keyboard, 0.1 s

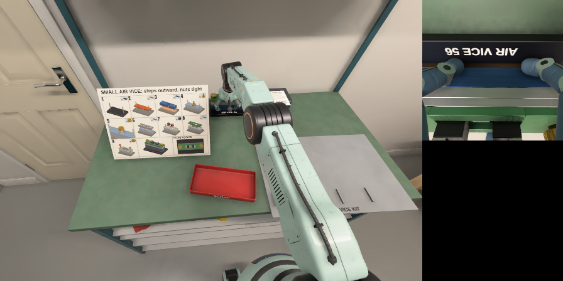R 80 655 750, -1 95 32, -89 -15 43, 80, tips 0 -46 147, 40 23 146, -44 26 147. Base. Head -5 52. Camera 700, 0 79 62, 100 0 0

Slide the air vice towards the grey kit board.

> x49 thumb 0 17 -5 index -20 -11 -8 middle 20 -12 -8
